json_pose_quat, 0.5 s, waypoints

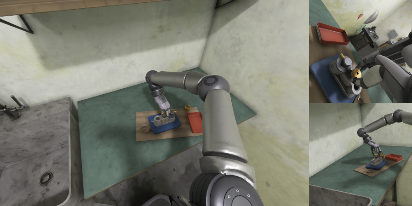R 451 -295 103, 0 0 -100, -100 -4 0, 21, tips 13 21 104, 20 55 105, 5 55 105, -8 36 47. Base. Head -30 48. Camera 119 -41 645, 58 -33 -74, -50 -87 0
{"arm": {"position": [0.451, -0.295, 0.103], "rotation": [0.000, 0.720, -0.694, -0.002], "gripper": 0.021, "thumb": [0.013, 0.021, 0.104], "index": [0.020, 0.055, 0.105], "middle": [0.005, 0.055, 0.105], "ring": [-0.008, 0.036, 0.047]}, "base": [0.000, 0.000, 0.000], "head": [-0.524, 0.839]}

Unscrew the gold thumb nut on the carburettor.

{"arm": {"position": [0.451, -0.295, 0.106], "rotation": [-0.001, 0.560, -0.829, 0.002], "gripper": 0.034, "thumb": [0.012, 0.016, 0.104], "index": [0.020, 0.063, 0.106], "middle": [0.005, 0.063, 0.105], "ring": [-0.008, 0.035, 0.051]}, "base": [-0.001, 0.000, 0.000], "head": [-0.521, 0.839]}
